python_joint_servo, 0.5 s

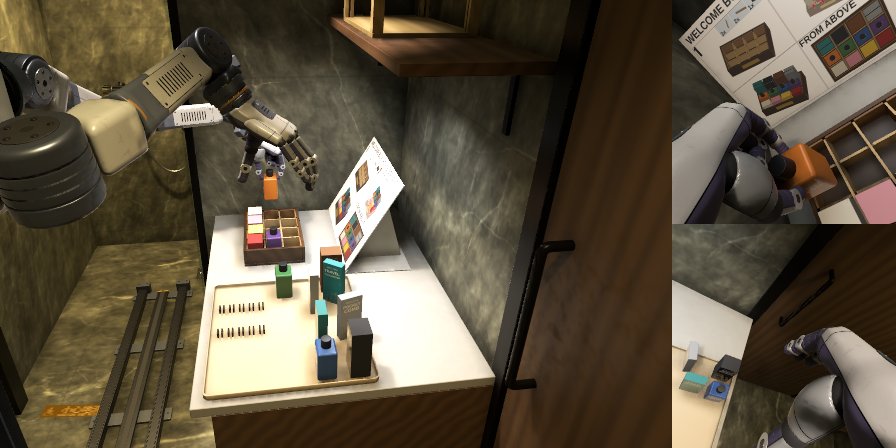R joints 92 4 -79 84 -126 93 -104, 587 91 447, 0 0 -100, 100 0 0, 96, tips 15 -12 123, 21 106 124, 4 106 125, -13 107 122, -28 104 102. L joints -4 60 19 65 69 -56 -20, 442 715 191, -3 -1 -100, -97 -25 3, 23, tips 15 -20 124, 15 -71 125, 7 -45 62, -10 -43 56, -22 -41 51. Torso joints 907. Base. Camera 743 -685 772, -6 88 -47, 100 8 1
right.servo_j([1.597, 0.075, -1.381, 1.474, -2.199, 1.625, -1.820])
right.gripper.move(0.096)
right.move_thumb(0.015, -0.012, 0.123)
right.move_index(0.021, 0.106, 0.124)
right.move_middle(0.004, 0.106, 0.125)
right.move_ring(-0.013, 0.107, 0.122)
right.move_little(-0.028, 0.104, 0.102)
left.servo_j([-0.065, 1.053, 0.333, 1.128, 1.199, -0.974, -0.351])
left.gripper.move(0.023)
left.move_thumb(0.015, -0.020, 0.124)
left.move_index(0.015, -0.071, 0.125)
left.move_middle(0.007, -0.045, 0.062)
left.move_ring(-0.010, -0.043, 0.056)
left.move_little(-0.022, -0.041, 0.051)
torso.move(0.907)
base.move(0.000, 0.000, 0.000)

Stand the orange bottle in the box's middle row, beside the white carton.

right.servo_j([1.597, 0.075, -1.381, 1.475, -2.199, 1.626, -1.820])
left.servo_j([-0.008, 1.008, 0.286, 1.026, 1.200, -0.918, -0.442])
left.gripper.move(0.007)
left.move_thumb(0.016, -0.042, 0.119)
left.move_index(0.018, -0.050, 0.119)
left.move_ring(-0.010, -0.044, 0.055)
left.move_little(-0.021, -0.041, 0.051)
